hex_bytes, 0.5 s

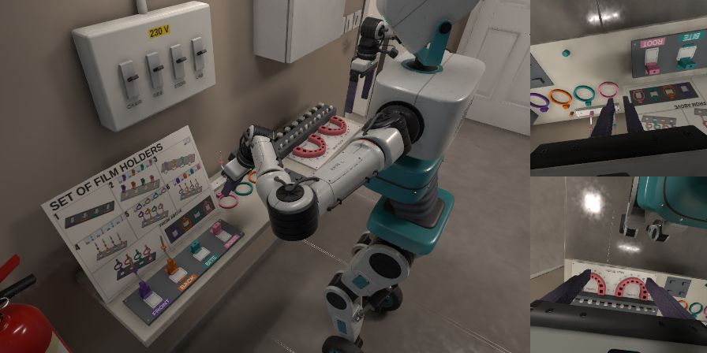R 347 573 1148, 0 100 0, -59 0 -81, 128. L -101 697 794, -37 89 26, -59 -1 -80, 22. Base. Camera 795, 1 63 78, 100 -2 0

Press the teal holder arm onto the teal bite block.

8008008008008008000005306E0BE18196C57FBD43800800800
